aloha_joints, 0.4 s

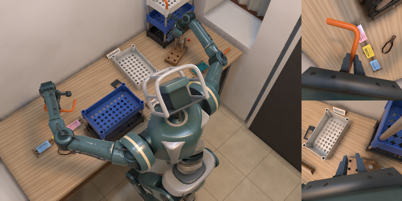R joints 55 63 -28 72 83 -89 -37, 545 -478 906, 40 30 -87, 60 -80 0, 24. L joints 92 38 -91 60 92 -90 -111, 591 310 852, -1 -1 -100, -73 68 0, 13. Torso joints 277. Base. Camera -396 547 2317, 40 -37 -84, -67 -74 1
[1.599, 0.665, -1.596, 1.047, 1.605, -1.577, -1.942, 0.11, 0.960, 1.093, -0.484, 1.256, 1.456, -1.557, -0.653, 0.22, 0.277, 0.000, 0.000, 0.000]

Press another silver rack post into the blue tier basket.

[1.599, 0.665, -1.596, 1.046, 1.605, -1.577, -1.942, 0.00, 1.018, 1.058, -0.496, 1.000, 1.383, -1.525, -0.786, 0.22, 0.277, 0.000, 0.000, 0.000]
